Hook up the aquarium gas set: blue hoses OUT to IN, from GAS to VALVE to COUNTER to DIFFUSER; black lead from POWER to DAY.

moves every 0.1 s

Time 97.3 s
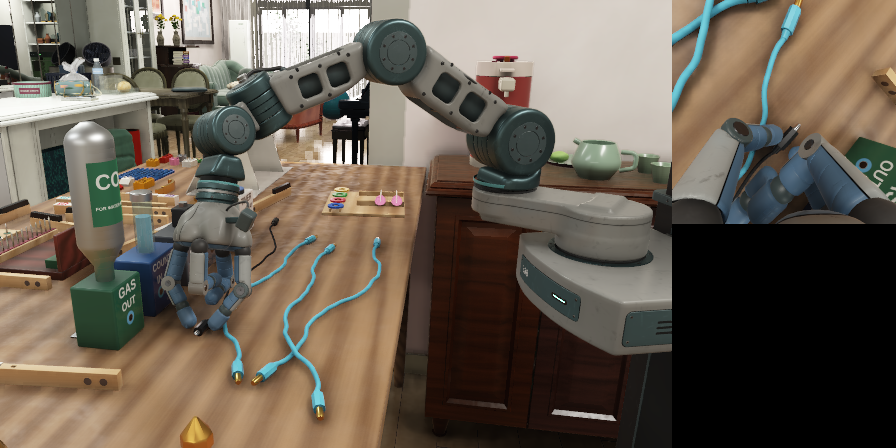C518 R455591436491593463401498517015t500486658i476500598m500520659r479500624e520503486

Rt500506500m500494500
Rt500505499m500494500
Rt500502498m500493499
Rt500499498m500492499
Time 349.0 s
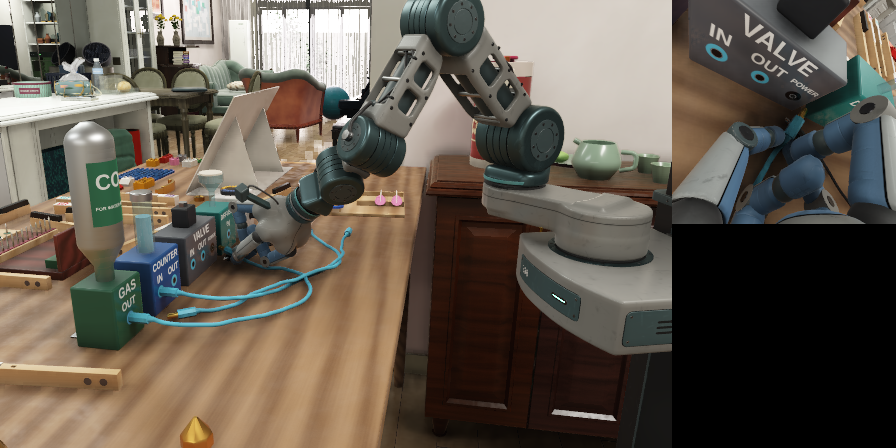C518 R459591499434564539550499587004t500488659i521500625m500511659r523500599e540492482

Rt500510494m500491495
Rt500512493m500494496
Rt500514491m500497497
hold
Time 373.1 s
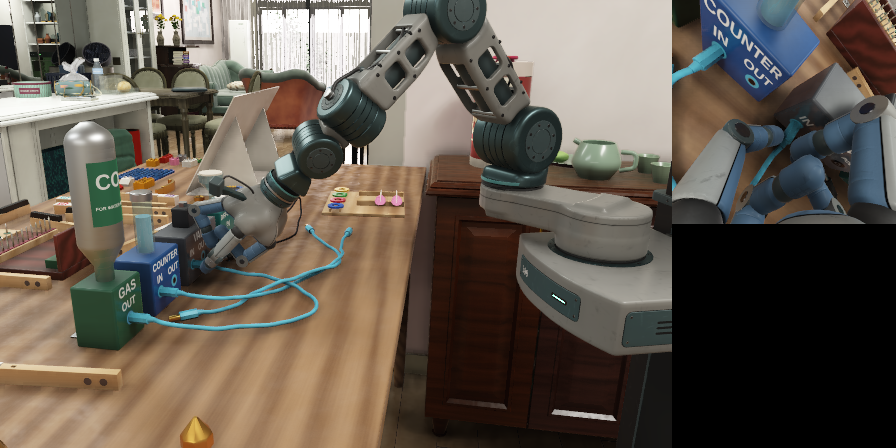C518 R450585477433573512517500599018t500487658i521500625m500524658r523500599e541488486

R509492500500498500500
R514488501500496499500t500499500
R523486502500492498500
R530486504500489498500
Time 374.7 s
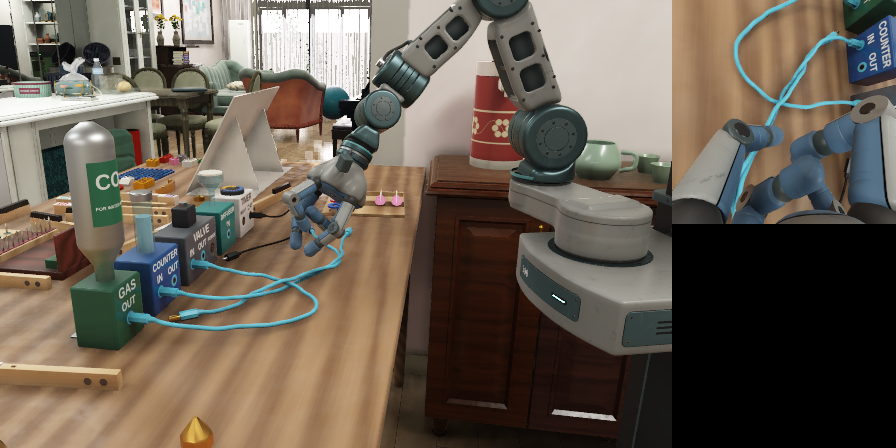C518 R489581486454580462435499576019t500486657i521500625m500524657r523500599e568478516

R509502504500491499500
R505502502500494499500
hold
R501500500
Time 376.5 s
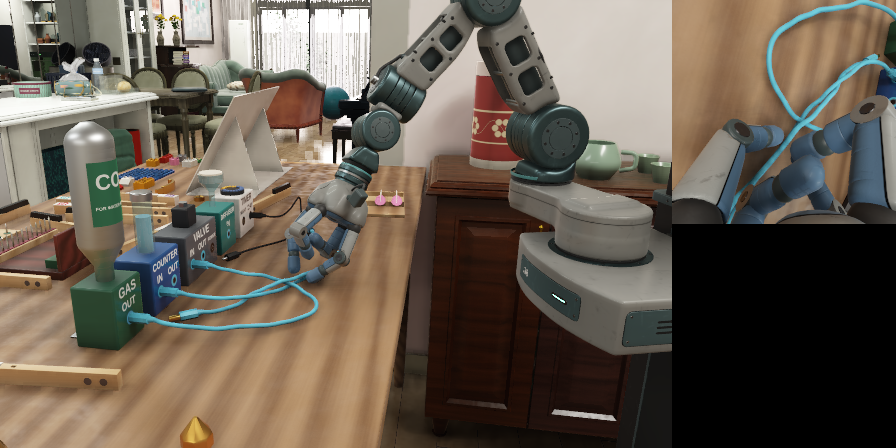C518 R489590479456583467422483560019t500486657i521500625m500524657r523500599e562481511

hold
hold
Rt500504500m500494501
hold
Rm500494500
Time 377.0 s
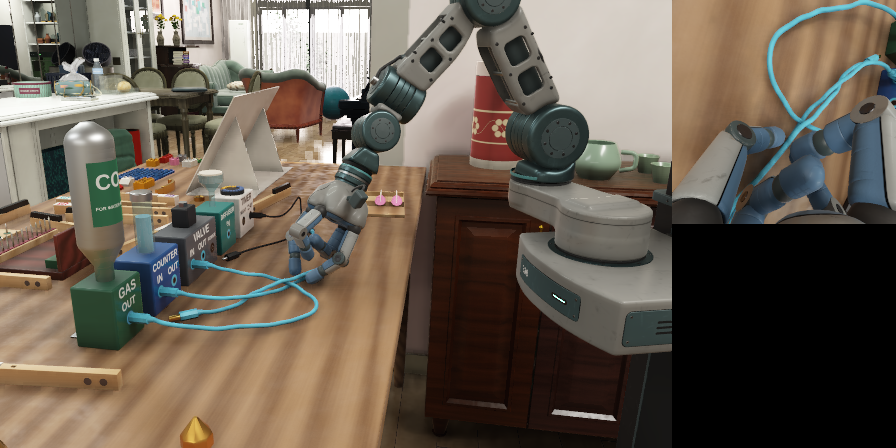C518 R489590479456584467422483560013t500489658i521500625m500521658r523500599e562481511

Rm500494500
Rm500494500
Rm500494500
hold
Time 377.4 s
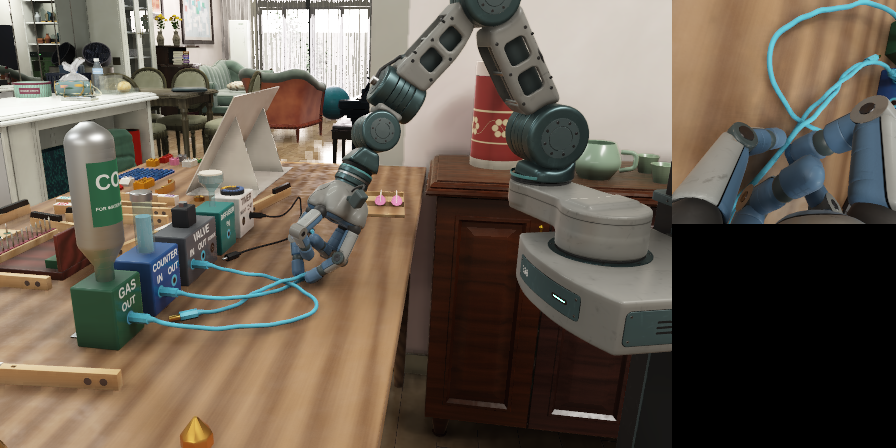C518 R489590479456584467422483560005t500490658i521500625m500514658r523500599e562481511

hold
hold
R499499501
R499498501
R498495502499500499500
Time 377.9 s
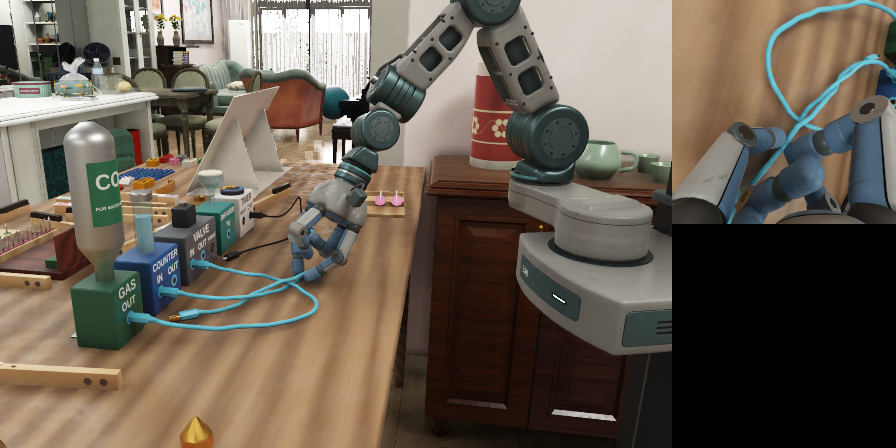C518 R489590479456584467422483560005t500489658i521500625m500513658r523500599e562481511

R495493504499499499500
R489491507498497499500
R485491509497495499500
R481491512496494499500
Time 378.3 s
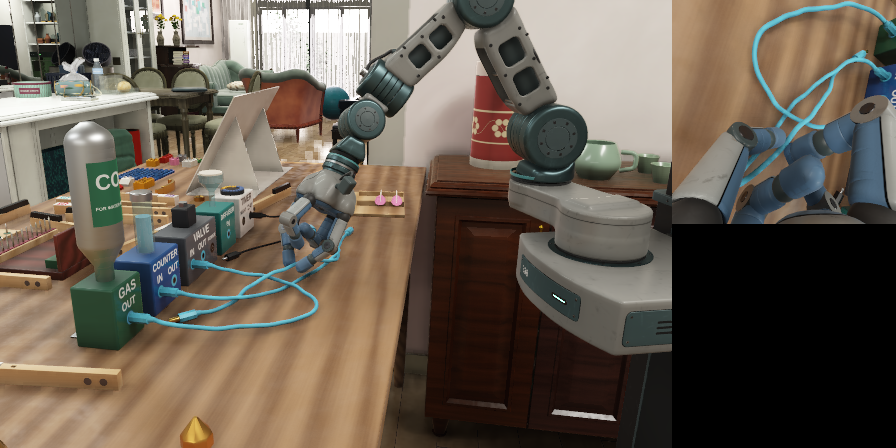C518 R484586482459583462419486557005t500489658i521500625m500513658r523500599e561482514

R479492514495493499500
R478494517496492499500
R480496518497491499500
R482498518498491500500
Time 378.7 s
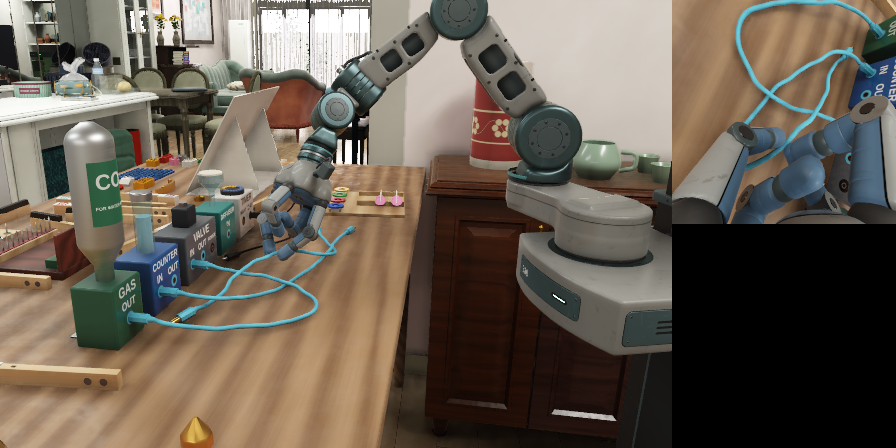C518 R475584489466582453412490547005t500489658i521500625m500513659r523500599e553486520

R483499519498491500500
R485500519498491500500
R488500516499493500500
R492500510499495500500
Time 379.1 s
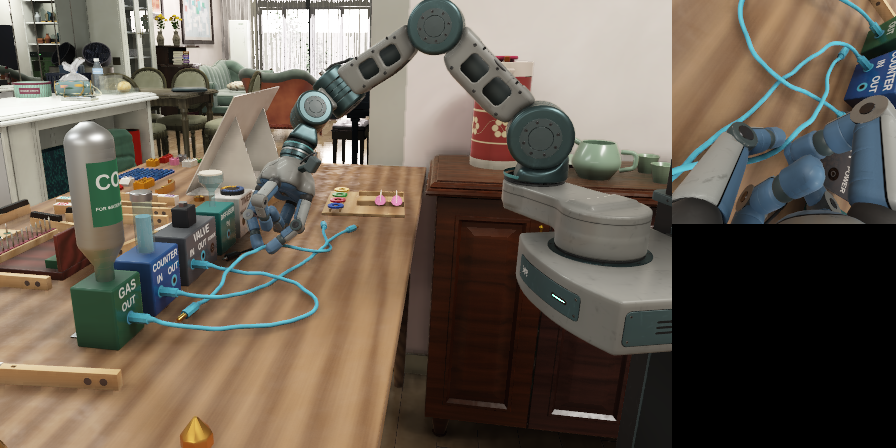C518 R470584496472581448407491537005t500489658i521500625m500513659r523500599e546492526

R496500505
R498500502
hold
hold
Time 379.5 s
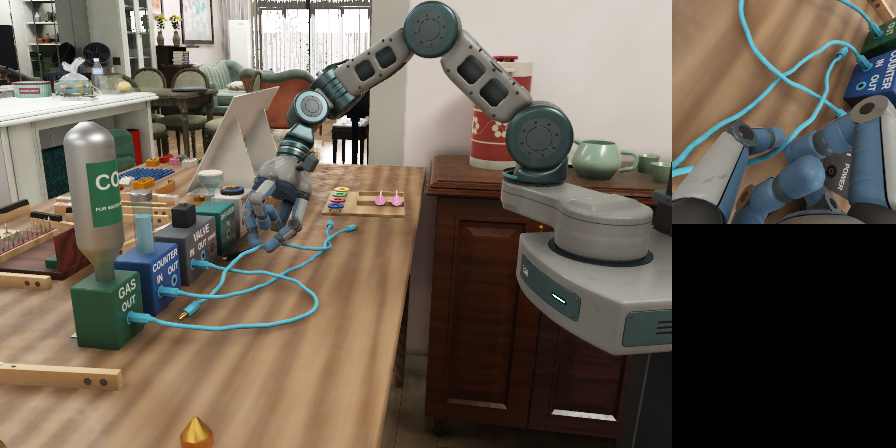C518 R469584497473580447407491535005t500489658i521500625m500513659r523500599e544494528

hold
hold
hold
hold
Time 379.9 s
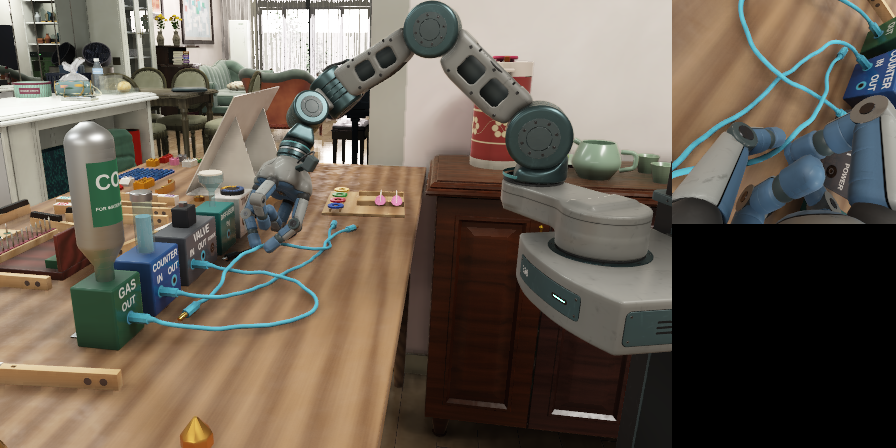C518 R469584497472580447407491536005t500489658i521500625m500513659r523500599e544494528

hold
hold
R500500501
R501501503
R503502508
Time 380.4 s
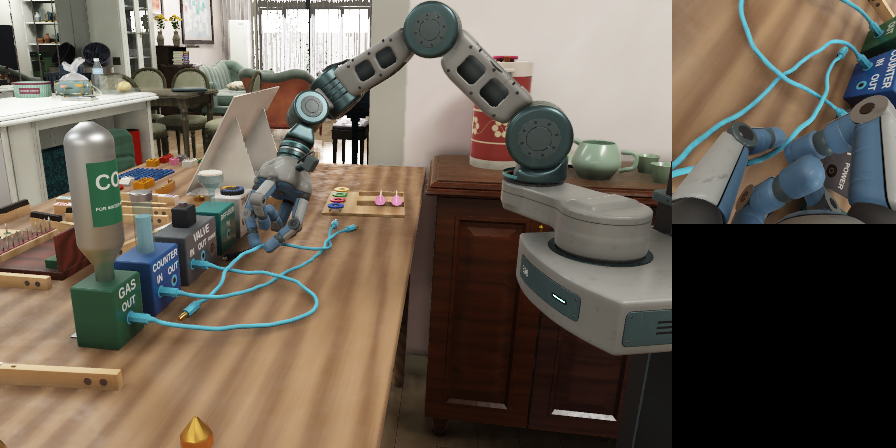C518 R469584497472580447407491536005t500489658i521500625m500513659r523500599e544494528

R505503512
R507503516
R508504518
R508504519501499500500
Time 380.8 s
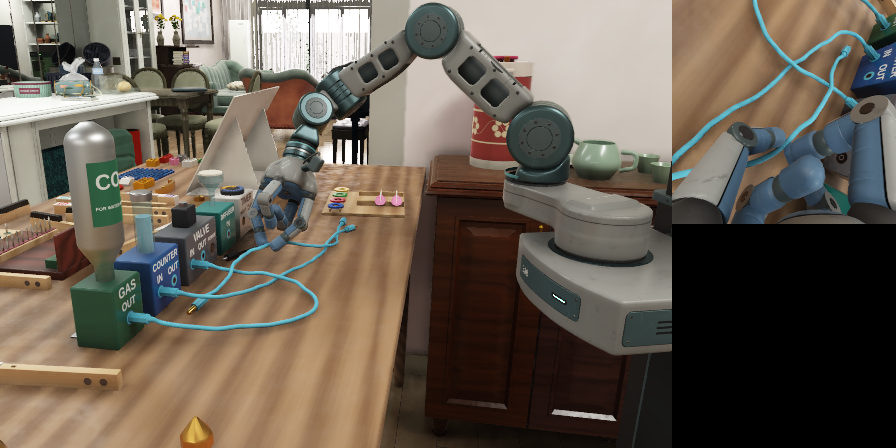C518 R472585503472580447407491536005t500489658i521500625m500513659r523500599e546495531

R507504519
R506504517
R506503515
R504502510
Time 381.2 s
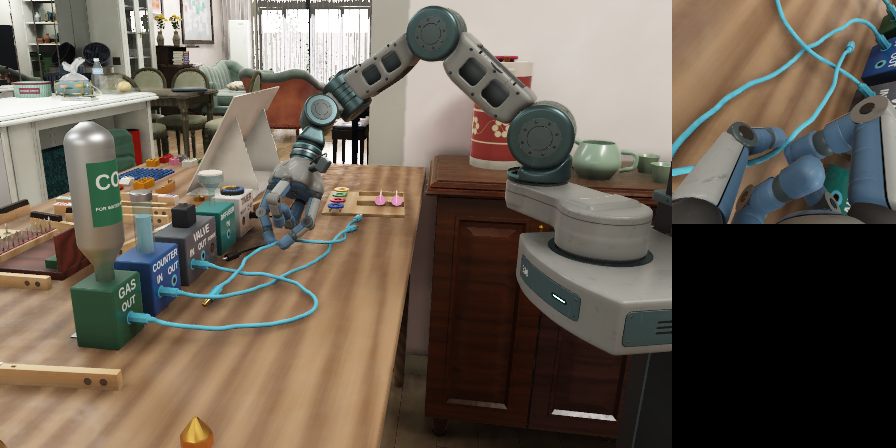C518 R474587511473581448407491535005t500489658i521500625m500513659r523500599e547496535

R502501505
hold
hold
hold
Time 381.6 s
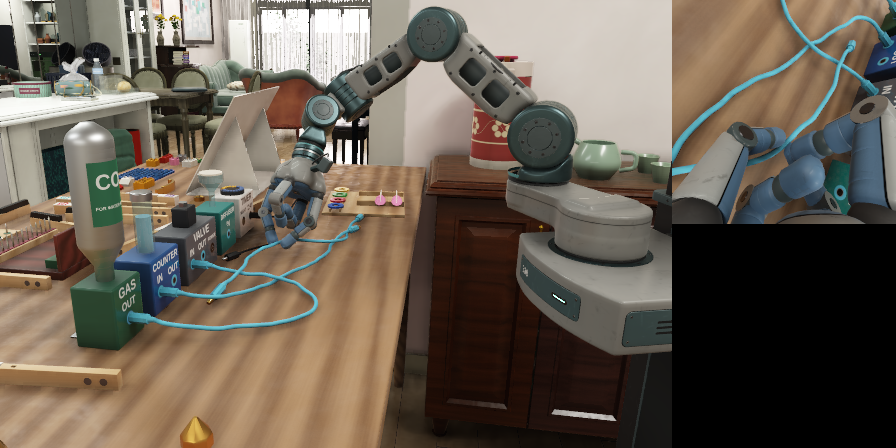C518 R475587512473581448407491535005t500489658i521500625m500513659r523500599e547496536

R501502500500501499500
R502503500501501498500
R504506500502502497500
R505507500502503497500
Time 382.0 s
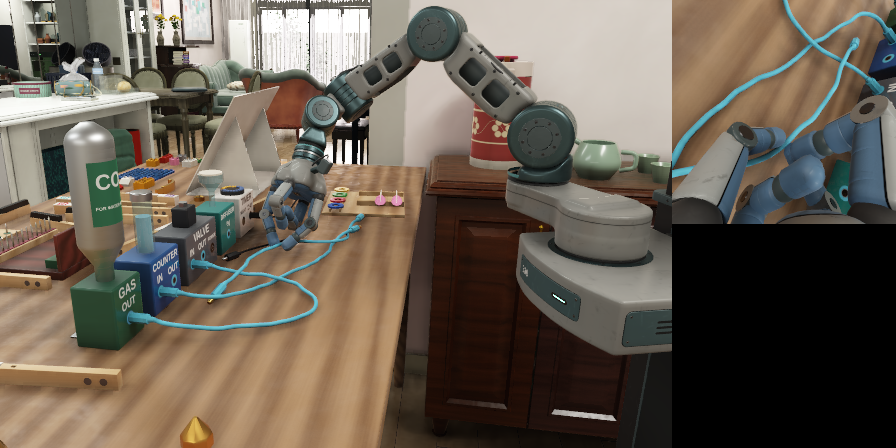C518 R476589512474582449407493536005t500489658i521500625m500513659r523500599e547495535

R505506500502502497500
R503504500501501498500
hold
R501501500
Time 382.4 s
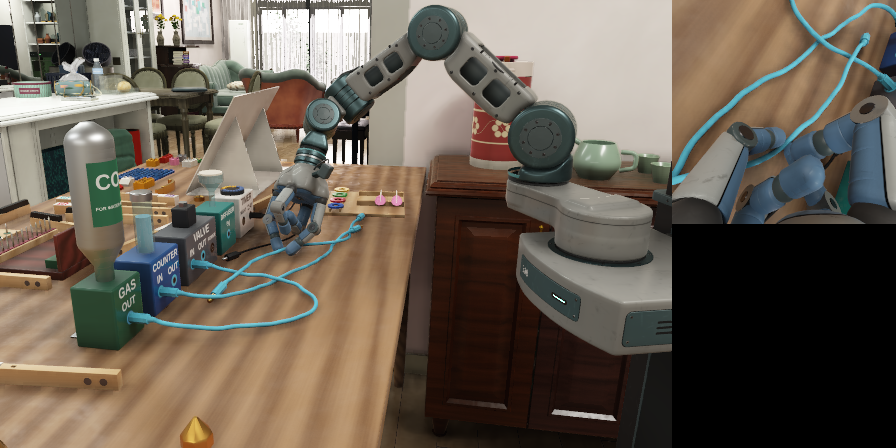C518 R477591512475584451408495538005t500489658i521500625m500513659r523500599e547495534

hold
hold
hold
Rt500493500m500506500
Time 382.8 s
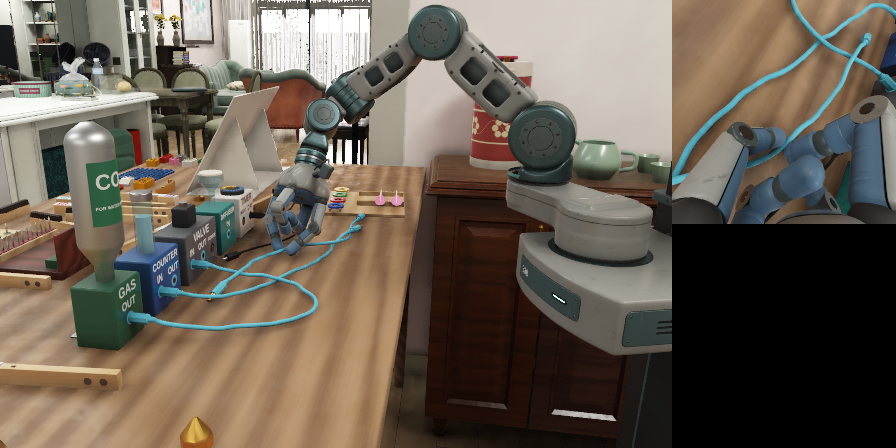C518 R477591512475584451408495538005t500489658i521500625m500513659r523500599e548495534

hold
Rm500506500
Rm500503499
hold
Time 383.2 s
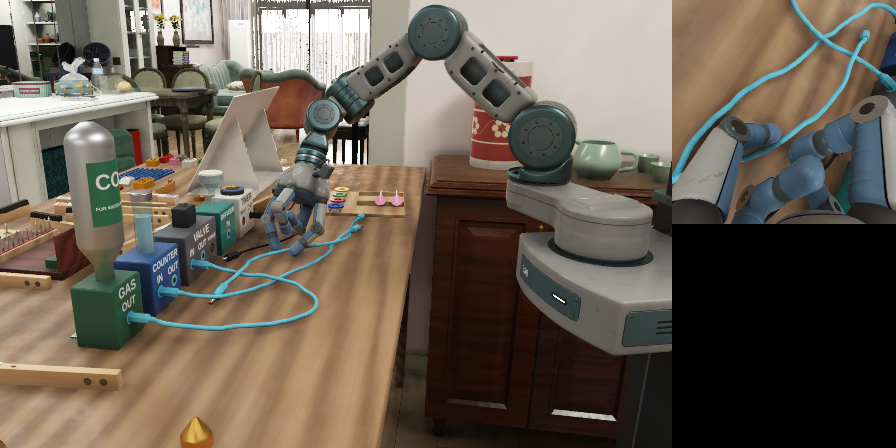C518 R477591512475584451408495538018t500482658i521500625m500519658r523500599e548495534

hold
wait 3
R500499500
R499496499501501500500
R499491497502501501500
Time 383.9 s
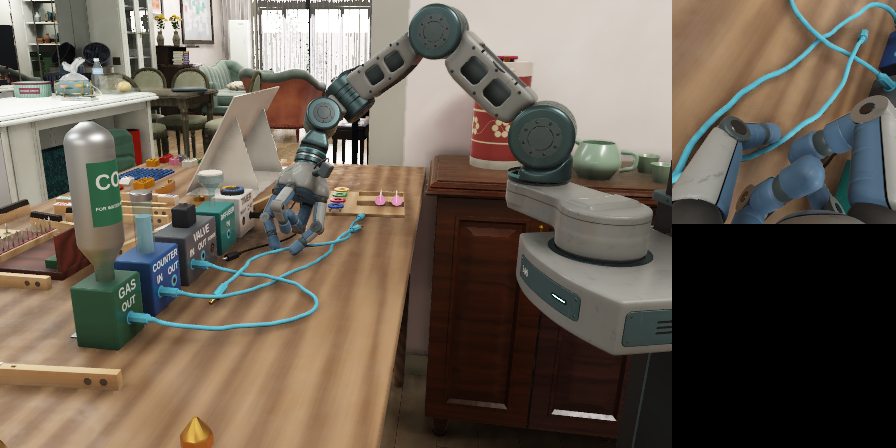C518 R477590512475584452408495539019t500482658i521500625m500520657r523500599e548495534

R498486493502501502500e509493493
R495483487502502502500
R492482480503502503500
R489485471504503503500
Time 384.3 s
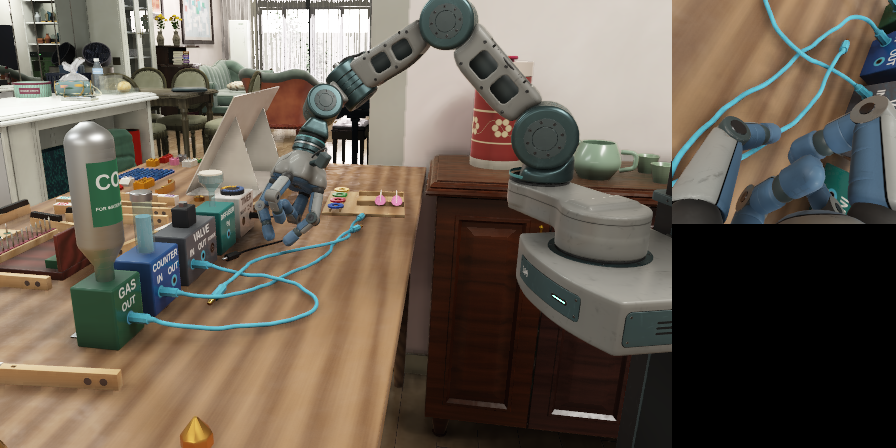C518 R475583505470585456409490541019t500482658i521500625m500520657r523500599e551490529

R487488466504503503500
R485491462503503503500
R484494461503503503500
R485496462504503503500
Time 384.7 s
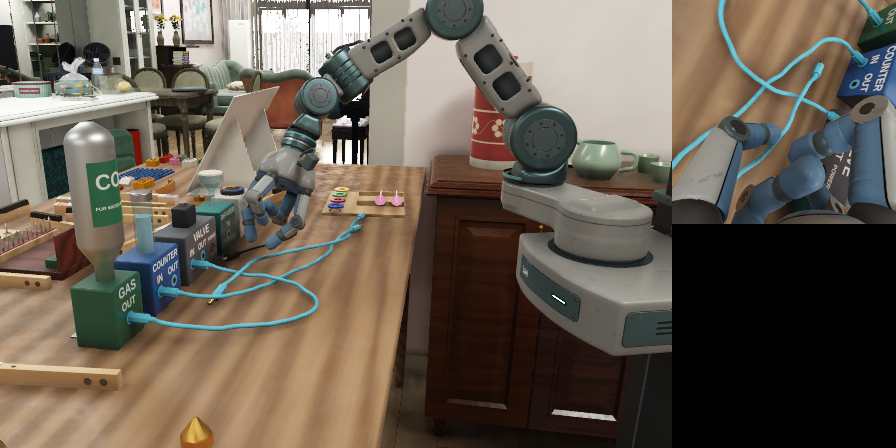C518 R468579490465585461412484544019t500482658i521500625m500520657r523500599e551486519

R486498464504502502500
R487500466503502501500
R487502468502502501500
R489502474502502501500
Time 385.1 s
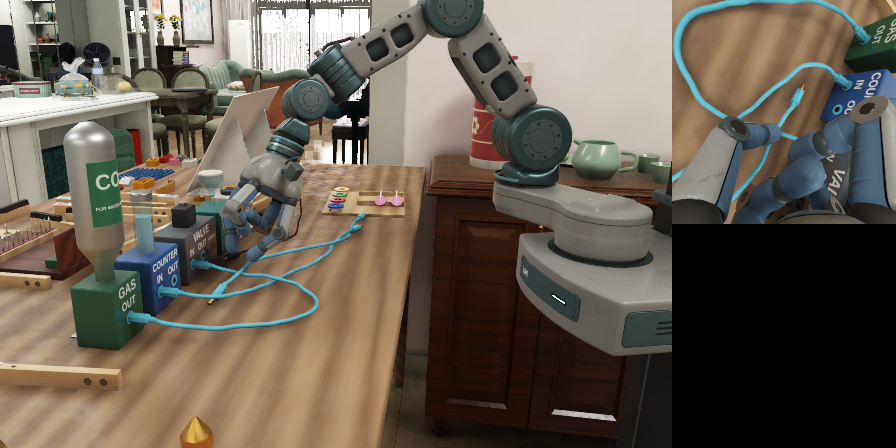C518 R463580476463586466413481546019t500482658i521500625m500520657r523500599e547486510

R491502480502502501500
R494501487
R497501493
R499500498
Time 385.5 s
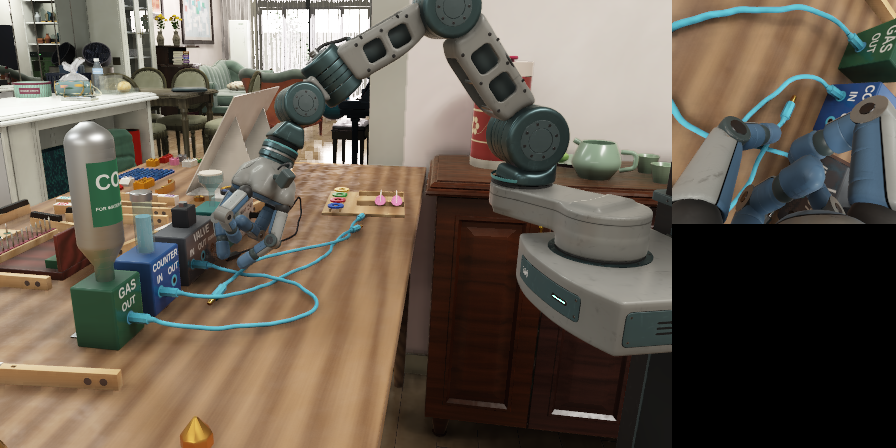C518 R461580471461586468414479547019t500482658i521500625m500520657r523500599e545486505

hold
hold
R499502498500499500500
R498504497500497500500
R496508494500493499500
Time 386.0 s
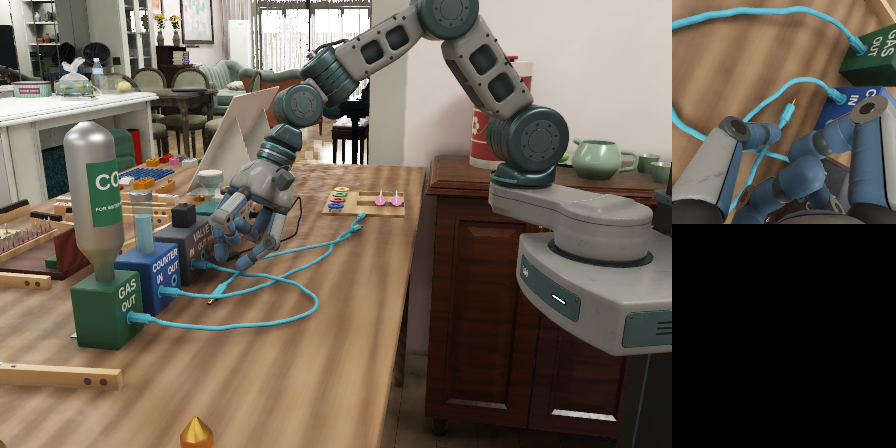C518 R460581470463586466413479544019t500482658i521500625m500520657r523500599e544487505

R494512492499491499500e485514502
R493514492499491499500
R495513494499494499500
R497511495
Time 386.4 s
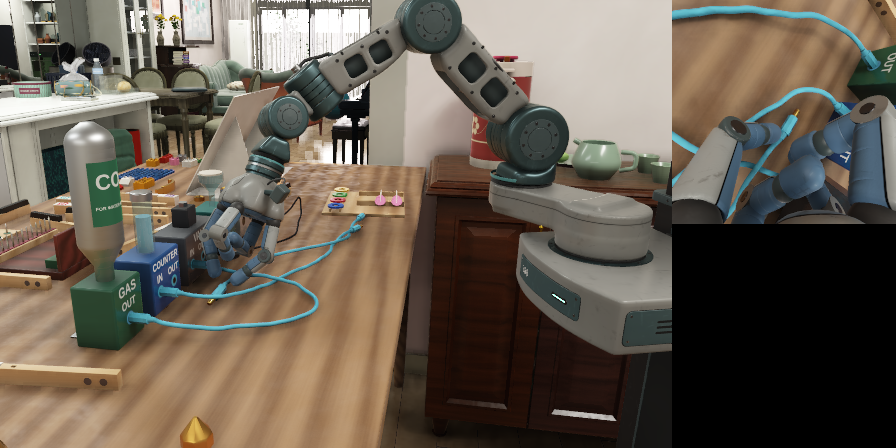C518 R458587467468587462408482535019t500482658i521500625m500520657r523500599e538492505

R499509497500499500500
R500506500
R500504500
hold
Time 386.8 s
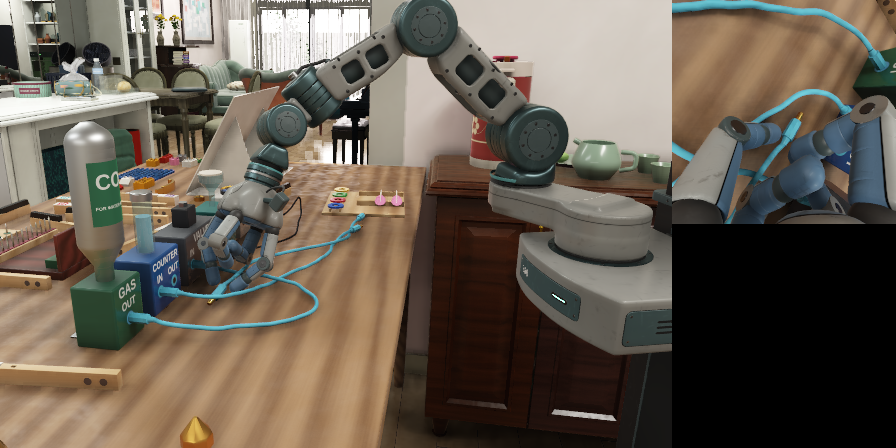C518 R458589466468587462408481534019t500482658i521500625m500520657r523500599e536493505

hold
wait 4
Rt500508499m500494500
hold
Rm500494500
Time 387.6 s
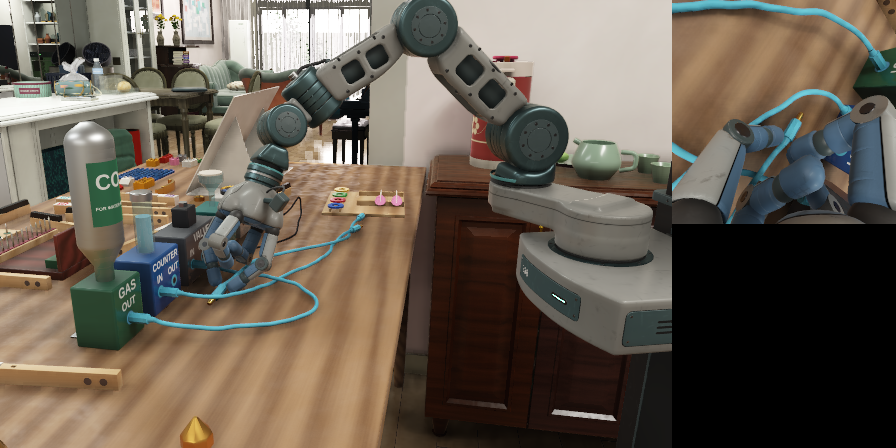C518 R458589466468587462408481535009t500488657i521500625m500516658r523500599e536493505

Rm500494500
Rt500501500m500494500
Rt500502500m500494500
Rt500504500m500494499
